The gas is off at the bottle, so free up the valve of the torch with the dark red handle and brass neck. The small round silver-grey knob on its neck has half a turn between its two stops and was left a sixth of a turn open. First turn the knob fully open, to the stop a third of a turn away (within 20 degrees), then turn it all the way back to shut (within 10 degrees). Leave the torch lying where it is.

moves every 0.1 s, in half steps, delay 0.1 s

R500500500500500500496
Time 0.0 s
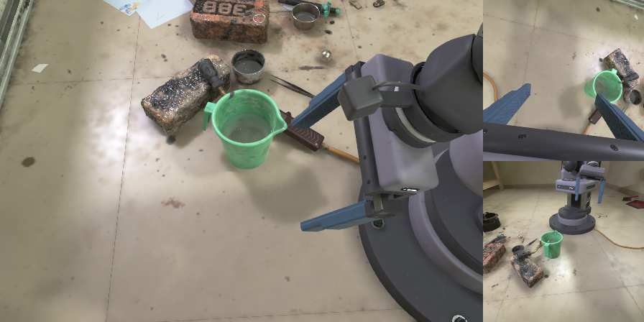C562 R521611305459590512497485599128e597491319

R499502506496506499500
R497506514490516500488
R494516527478532500500
R493524544465552501487
R489528555461568502500
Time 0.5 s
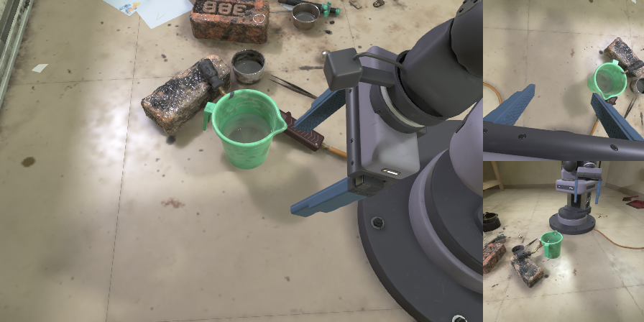C562 R520614309461592508515498599100e596491319

R486530560461574502487
R485532566462576505500
R483530572466578505488
R482532578469580504500
R481532584471580504487
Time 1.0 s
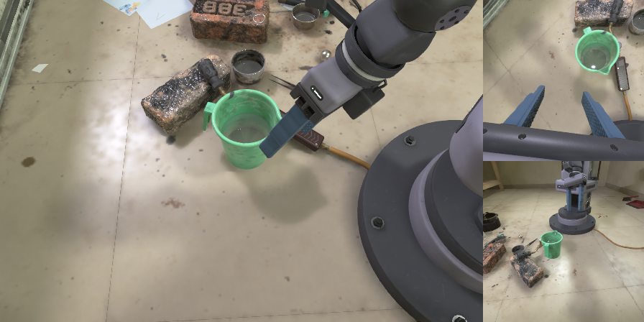C562 R516623327461592503575530559074e587493324

R482534588473580503500
R483534593474582499487
R483536593474580499500
R486538591472578498500
R486540587468576498496
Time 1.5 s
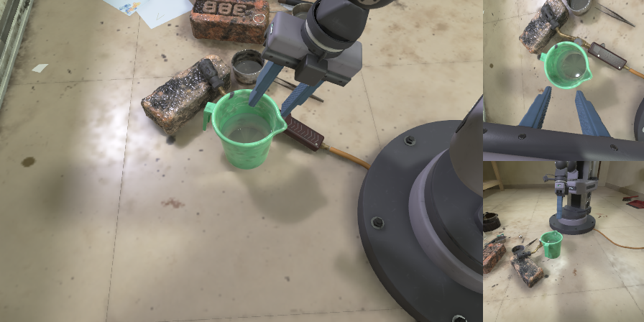C562 R511633349466594508592535482048e573499332

R488542581464576499500
R485540574459574500500
R481536572455572501500
R481532563454564503500
R483524552458552506500
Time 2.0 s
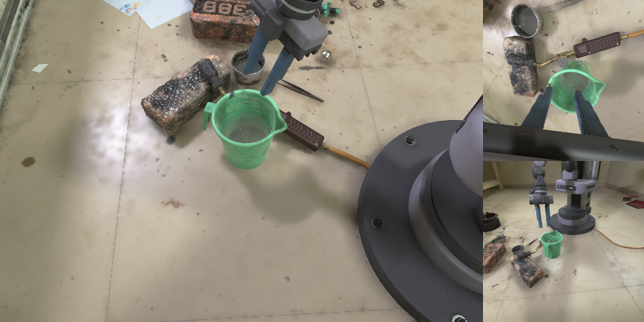C562 R506643371469595494555512417044e564511351

R488516538466538505500
R493510523478524506500
R496506511489512504500
R497502504496504501500
R500500502
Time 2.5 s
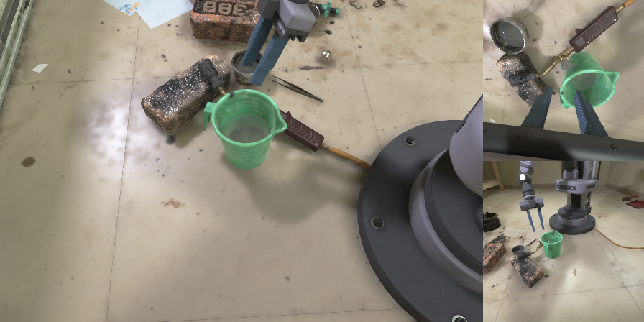C562 R504647378462591481531493405044e564520363

hold
hold
R495508495
R489520492
R484534489
R478546485
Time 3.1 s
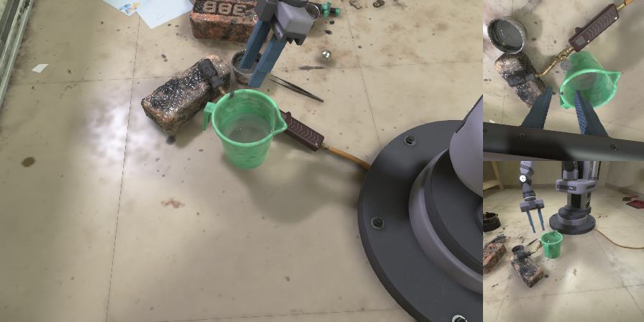C562 R503649377462591481531493405044e562522364

R477552485502500502500
R478552487
R480544490
R483536493
R489524496
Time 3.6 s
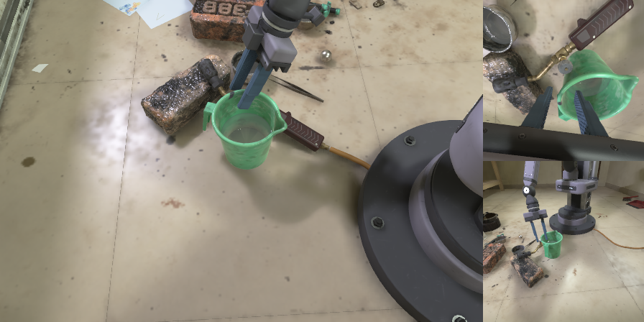C562 R497662374462590481531493405044e555532364

R492516498
hold
hold
hold
R500500500500500500460
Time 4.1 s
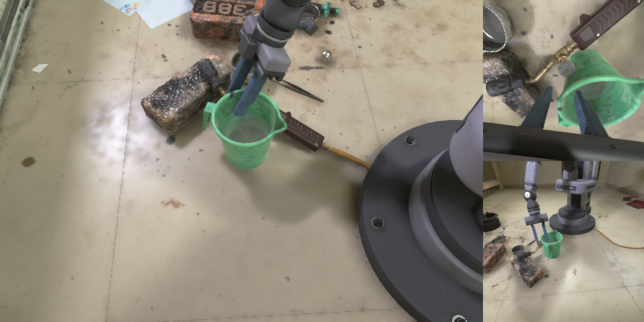C562 R495666373461590481531494405044e553535365

R500500500500500500460
R500500500500500500465
hold
hold
hold
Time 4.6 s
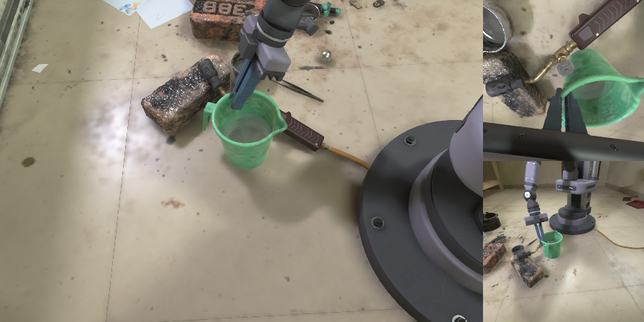C562 R495666373462590481531493405007e553535365

R500496498
R497494495
R493492486
R486490477
R484494470
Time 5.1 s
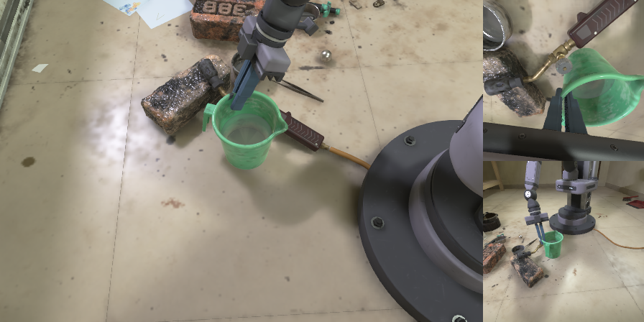C562 R495665371462591481531493405006e553534363

R486498469
R489502473
R492504480
R496506489
R497508495
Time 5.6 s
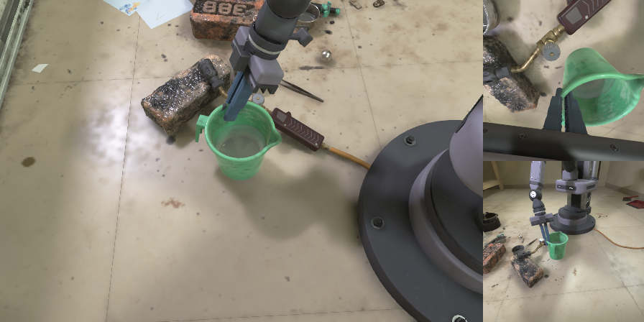C562 R492665364462591481531493405006e550534359

hold
hold
hold
R500498500500500500500
hold
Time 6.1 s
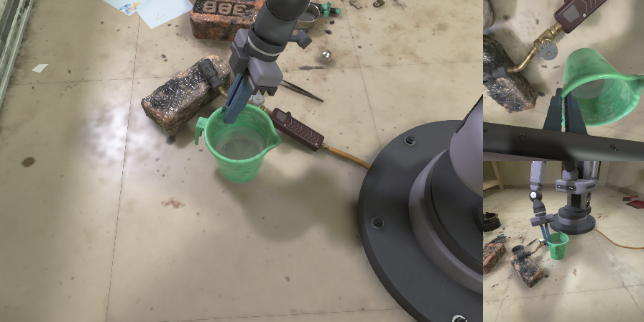C562 R492665364462590480531492405006e550534359

hold
hold
R500500500500500500538
hold
hold
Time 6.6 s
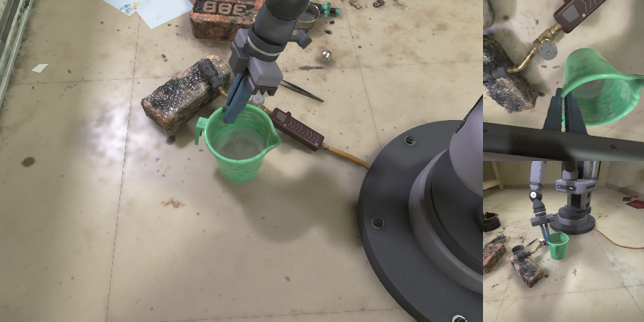C562 R492665364462590480531492405006e550534359

hold
hold
R504494503502500500500
R507484506
R517468507502498492500
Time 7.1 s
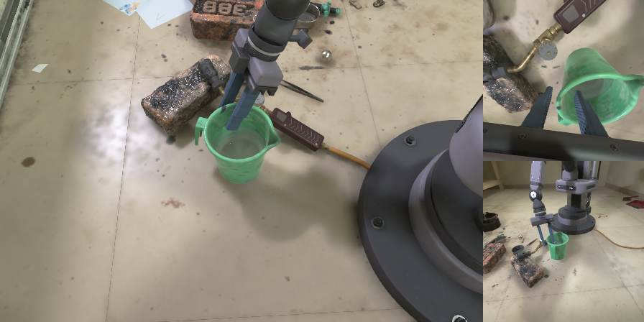C562 R492665364462591480531492405044e550534359

R529454510504496482500
R533452511505494476500
R536462513508492471500
R536474515515492468500
R533484517522494470500
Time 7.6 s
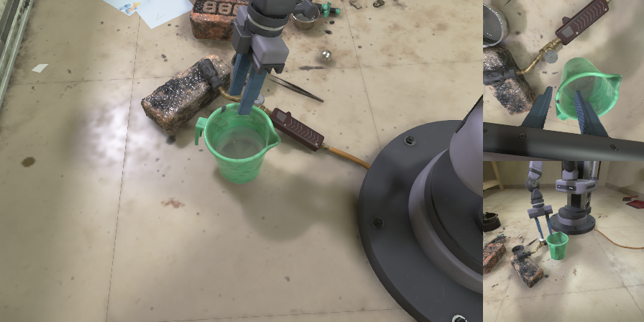C562 R499654366478596483534491406044e554525356

R529492520528496475500
R526500522531496480500
R522512523534498484500
R516524524536498491500
R510540522531498498500
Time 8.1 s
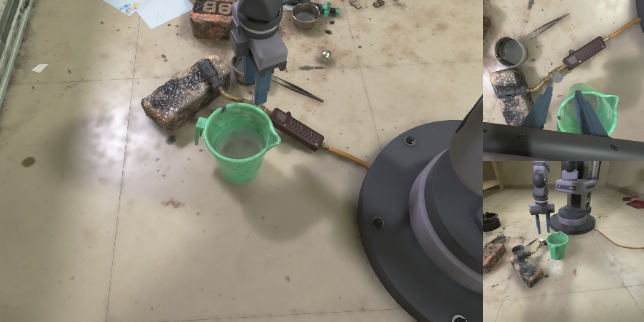C562 R507653372499600508537508408044e551523348

R506558522518498500500
R502564519510498500500
R501554516504500501500
R500538510
R500524508
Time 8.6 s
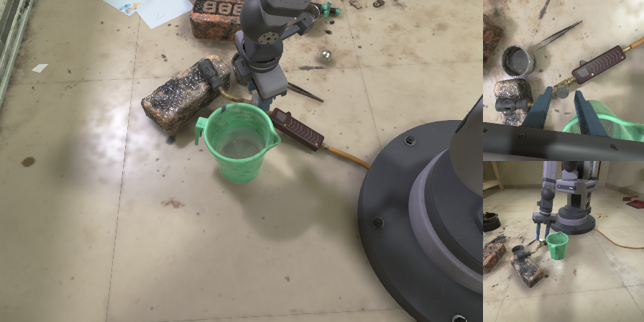C562 R508667377500597524539522410044e545533347

R499514504
hold
hold
hold
R500500500500500500496
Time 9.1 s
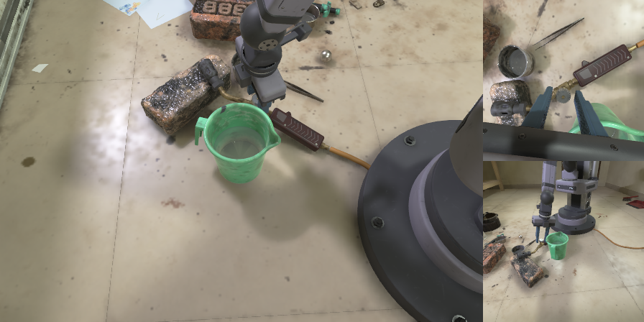C562 R508670378500597524539522410044e544535348

hold
R500500500500500500496
hold
R500500500500500500496
hold
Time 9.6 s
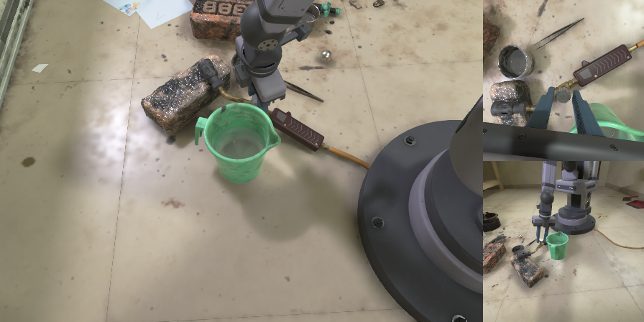C562 R508670378500597524539522410032e544535348

R500500500500500500496
hold
R500500500500500500496
hold
R502500498500500500496
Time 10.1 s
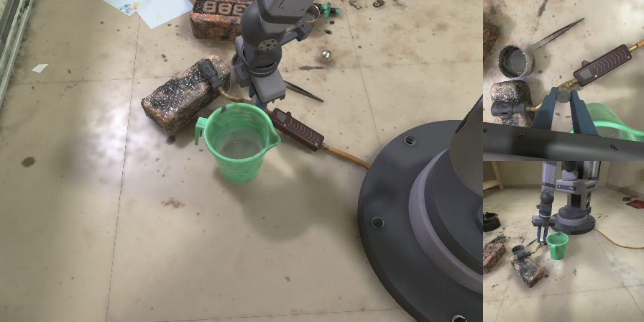C562 R508670378499597524539522410026e544535348

hold
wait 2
R500500500501478494500
R500500500500452488500
R502500500502426482500
R500500500500408478500
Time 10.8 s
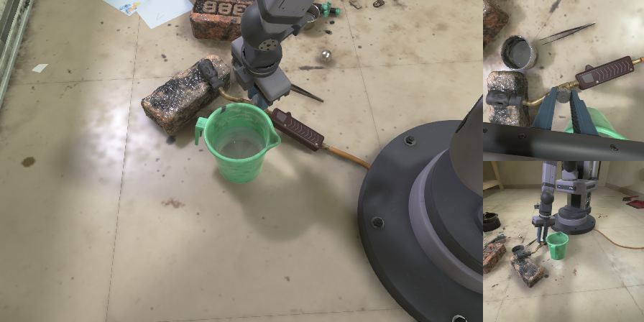C562 R508670378499597524561519423026e544535348

R500500500501400476500
R500500500501400474500
R500500500501400474500
R500500500501398476500
R500500500501398476500
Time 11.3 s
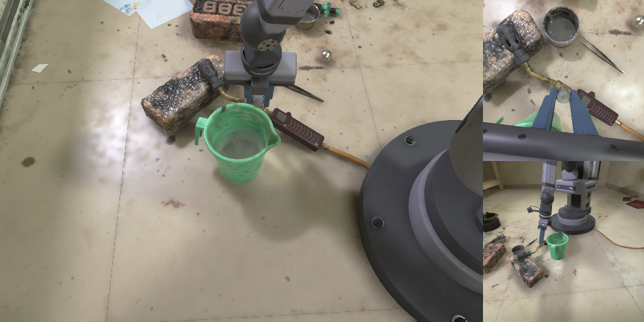C562 R508670378500597524600499505026e544535348

R500500500501402476500
R500500500502418480500
R500500500501438486500
R500500500500456490500
R500500500500470492500
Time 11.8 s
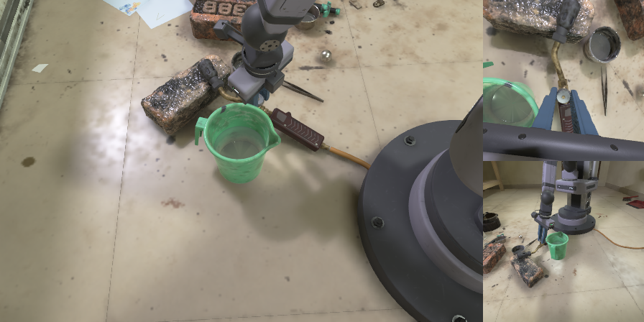C562 R508670378499597524567483572026e544535348

R500500500501480494500
R500500500501484496500
hold
hold
hold
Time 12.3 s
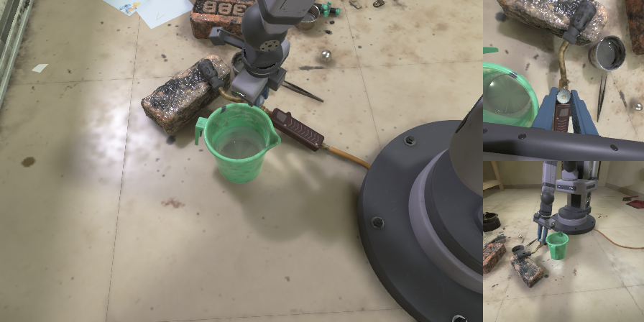C562 R508670378499597524555480581026e544535348

R500500500499522504500
R500500500500546512500
R500500500500572518500
R500500500500588522500
R500500500499596524500
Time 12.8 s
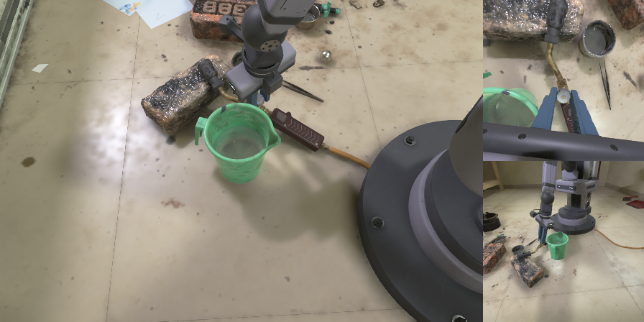C562 R508670378499597524585488552026e544535348

R500500500499598524500
R500500500499598524500
R500500500499598524500
R500500500499596524500
R500500500499596524500
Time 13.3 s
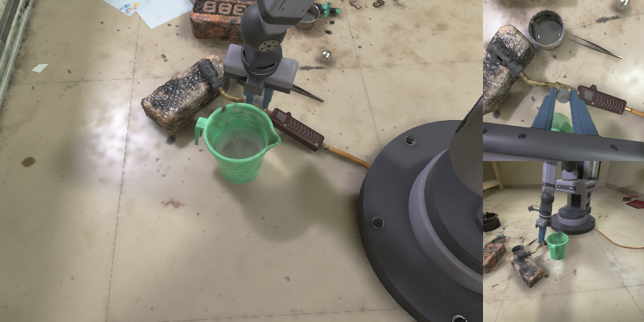C562 R508670378500597524593509463026e544535348

R500500500499598526500
R500500500499598526500
R500500500499598524500
R500500500499598524500
R502500500499598524500
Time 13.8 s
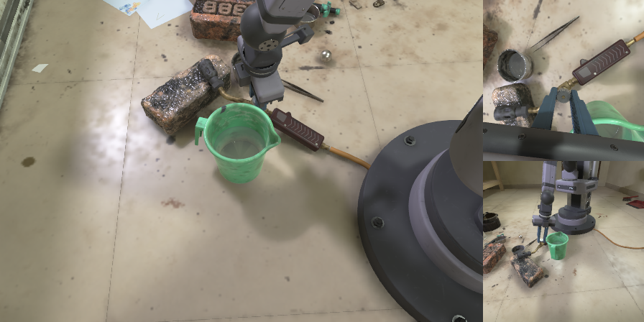C562 R508670378499597524522523405026e544535348

R502500500499594524500
R500500498498578520500
R500500498499560514500
R502500500500544510500
R502500500498532508500
